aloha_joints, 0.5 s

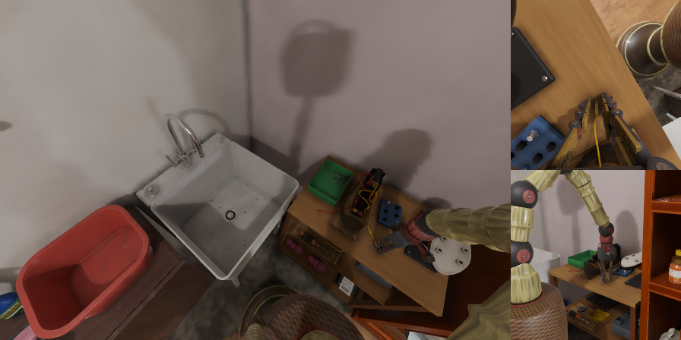R joints 7 14 31 104 -1 31 -66, 518 -63 27, -1 -1 -100, -86 51 1, 22. Torso joints 162. Base. Head 39 54. Camera 34 237 844, 46 37 -81, 62 -78 0
[0.127, 0.243, 0.540, 1.816, -0.011, 0.547, -1.155, 0.17, 0.162, 0.000, 0.000, 0.000, 0.674, 0.941]

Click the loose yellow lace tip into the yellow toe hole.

[0.103, 0.231, 0.524, 1.809, 0.000, 0.577, -1.139, 0.17, 0.162, 0.000, 0.000, 0.000, 0.673, 0.941]
